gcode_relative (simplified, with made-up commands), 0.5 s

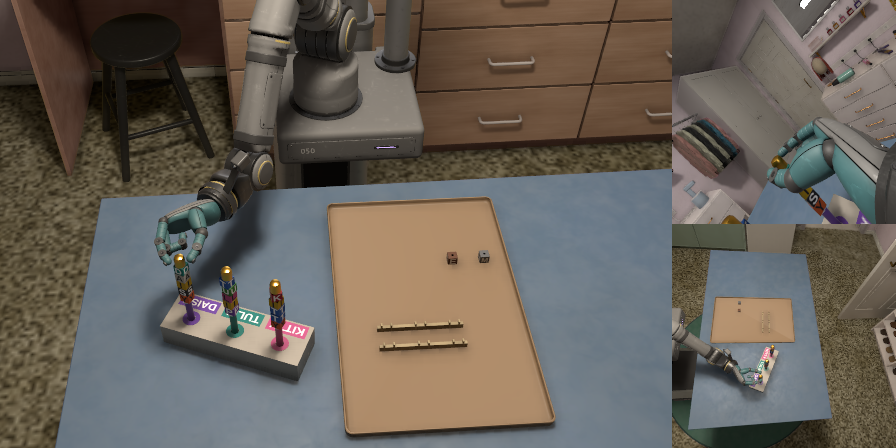R 602 -243 1017, 100 5 -2, 5 -100 0, 10, tips 12 25 104, 13 58 106, 6 38 54. Base. Camera 1371 -81 1852, -70 5 -71, 8 100 0

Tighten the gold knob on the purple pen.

G91 G1 X-0.3 Y-0.9 Z-1.2 A0.1 B0.3 C10.5 S10.3
M100 (thumb) -0.1 -1.4 0.5
M100 (index) 0.0 -1.8 0.0
M100 (middle) 0.0 -1.8 4.4
